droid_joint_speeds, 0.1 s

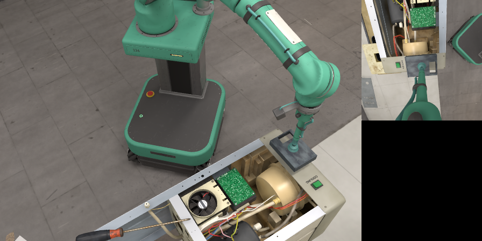R joints -52 55 7 49 -23 82 -111, 506 575 843, 0 0 -100, -65 -76 0, 0. Torso joints 525. Camera 1120 466 1766, -56 -22 -80, -26 96 -8

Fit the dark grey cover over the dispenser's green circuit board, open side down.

[0.16, -0.10, 0.05, 0.12, 0.03, -0.08, -0.13, 1.00, 0.000]
